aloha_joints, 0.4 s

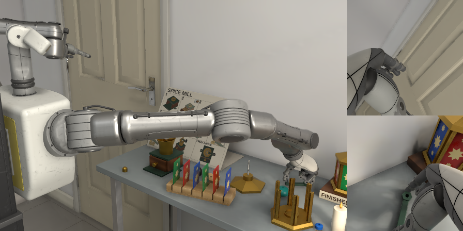R joints 78 74 -108 54 -71 33 -118, 750 -579 24, 24 35 -91, 55 -82 -17, 52, tips 11 6 135, 17 100 137, 7 49 67, -11 46 60. L joints -17 126 39 123 -127 79 -9, 576 419 406, 94 -4 -33, -5 -100 -2, 104, tips 9 10 133, 25 -112 135, 7 -113 135, -11 -113 131. Torso joints 634. Base. Camera -516 -1054 690, 73 61 -31, 64 -77 0
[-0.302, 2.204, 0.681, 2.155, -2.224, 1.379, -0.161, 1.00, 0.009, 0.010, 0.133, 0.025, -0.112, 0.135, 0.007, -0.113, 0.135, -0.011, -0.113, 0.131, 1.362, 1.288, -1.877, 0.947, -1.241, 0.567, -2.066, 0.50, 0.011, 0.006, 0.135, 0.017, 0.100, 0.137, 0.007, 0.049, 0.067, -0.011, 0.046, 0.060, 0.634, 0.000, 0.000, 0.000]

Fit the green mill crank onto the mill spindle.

[-0.300, 2.200, 0.680, 2.156, -2.225, 1.380, -0.163, 1.00, 0.009, 0.010, 0.133, 0.025, -0.112, 0.135, 0.007, -0.113, 0.135, -0.011, -0.113, 0.131, 1.492, 1.325, -1.942, 1.040, -1.361, 0.645, -1.858, 0.35, 0.011, 0.013, 0.135, 0.017, 0.094, 0.138, 0.007, 0.048, 0.068, -0.011, 0.046, 0.060, 0.634, 0.000, 0.000, 0.000]
